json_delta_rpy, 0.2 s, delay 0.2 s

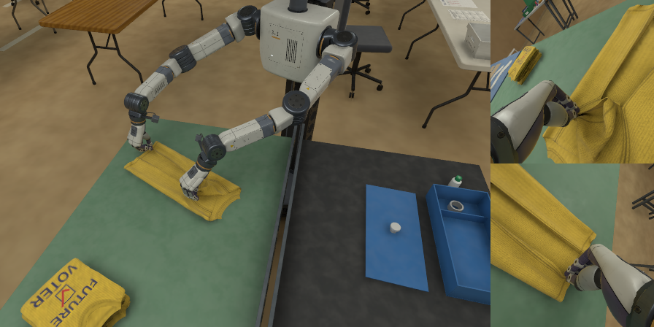R 670 -329 829, -42 -1 -91, 90 3 -42, 0, tips 14 42 124, 22 48 125, 5 49 126, -13 47 122, -28 48 109. L 750 8 841, -5 2 -100, -90 43 6, 0, tips 13 -44 124, 21 -49 125, 3 -48 126, -13 -46 122, -28 -49 109. Camera 1248 616 1769, -56 -42 -71, -59 81 0

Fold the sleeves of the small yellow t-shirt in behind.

{"right": {"position": {"x": 0.2, "y": -0.4, "z": 0.0}}, "left": {"position": {"x": 0.4, "y": -0.1, "z": -1.5}, "rotation": {"roll": -0.2, "pitch": 0.0, "yaw": -0.6}}}
